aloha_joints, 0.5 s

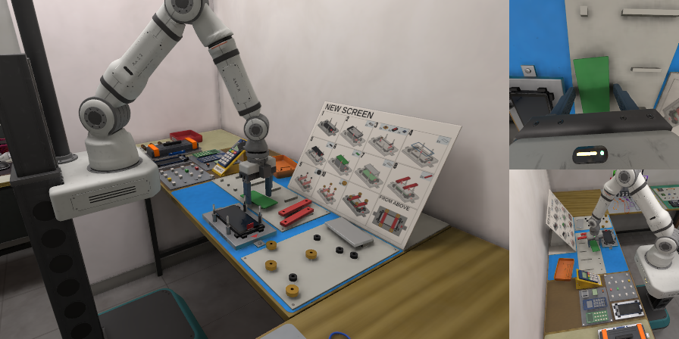R joints 38 39 119 -1 22 46, 416 -280 846, 0 0 -100, 99 11 0, 72. Torso joints 543. Base. Camera -90 -1068 1305, 49 79 -37, 84 -54 -3
[0.665, 0.684, 2.081, -0.011, 0.379, 0.807, 0.65, 0.543, 0.000, 0.000, 0.000]

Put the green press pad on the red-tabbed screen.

[0.665, 0.684, 2.081, -0.011, 0.378, 0.806, 0.49, 0.543, 0.000, 0.000, 0.000]
